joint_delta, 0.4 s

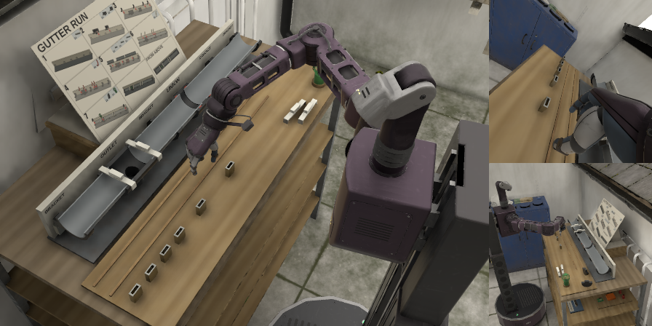R joints 95 57 -105 112 93 -42 -10, 468 -125 115, 1 -1 -100, 47 88 0, 33, tips 13 8 104, 13 71 105, 5 36 62, -9 34 56, -18 33 50. Torso joints 675. Base. Camera 132 673 1116, 18 -63 -75, -96 -29 2

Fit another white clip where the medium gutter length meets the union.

R459547492516617485240500t500500500i499501500m500500500r500500500l501500499 B500500500
